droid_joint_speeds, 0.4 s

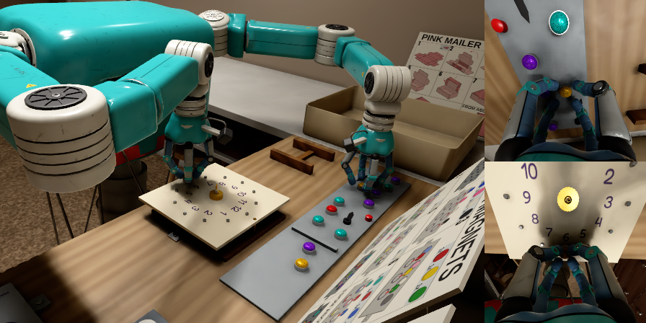R joints 88 31 -67 127 -89 95 69, 284 -50 60, -1 0 -100, -72 -69 1, 14, tips 0 -14 123, 14 0 123, 0 13 123, -14 0 123. L joints 84 51 -73 84 -90 86 -98, 544 222 28, 0 0 -100, -86 -52 0, 31, tips 0 22 124, 22 0 123, 0 -22 123, -22 0 123. Torso joints 310. Base. Camera 735 -515 419, -51 73 -46, 80 60 6

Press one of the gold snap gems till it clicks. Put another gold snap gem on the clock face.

[-0.06, -0.01, -0.07, -0.01, -0.10, -0.03, -0.02, 1.00, 0.000, 0.010, -0.008, -0.019, 0.000, -0.010, 0.000, -0.021, -0.010, 0.019, 0.000, -0.010, -0.04, -0.02, -0.02, -0.01, -0.03, -0.04, -0.01, 0.75, 0.000, 0.000, 0.000, 0.000, 0.000, 0.000, 0.000, 0.000, 0.000, 0.000, 0.000, 0.000, 0.000, 0.000, 0.000, 0.000]
